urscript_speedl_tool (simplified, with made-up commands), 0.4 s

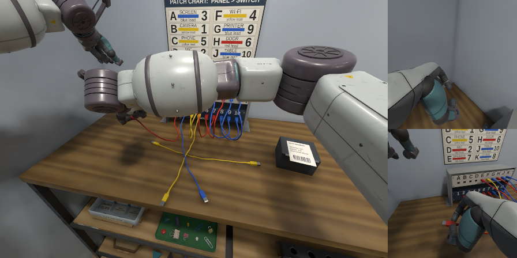R -237 308 524, -42 84 34, 64 0 77, 2, tips 25 42 133, 27 71 136, 9 56 79. L -324 140 689, 33 83 46, 81 0 -58, 14, tips 24 -34 133, 26 -83 135, 8 -54 93. Base. Head -5 34. Camera 456, 0 56 83, 100 0 0

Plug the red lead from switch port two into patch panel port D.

right: speedl(in_tool([-0.038, 0.113, -0.052, -0.37, -0.01, 0.62]), a=5)
right: rq_move(255)
right: set_thumb([0.000, 0.000, 0.000])
right: set_index([0.000, 0.000, 0.000])
right: set_middle([0.000, 0.000, 0.000])
left: speedl(in_tool([0.000, 0.000, 0.000, 0.00, 0.00, 0.00]), a=5)
left: rq_move(224)
left: set_thumb([0.000, 0.000, 0.000])
left: set_index([0.000, 0.000, 0.000])
left: set_middle([0.000, 0.000, 0.000])
set_base([0.000, 0.000, 0.000])
set_head([0.00, 0.00])
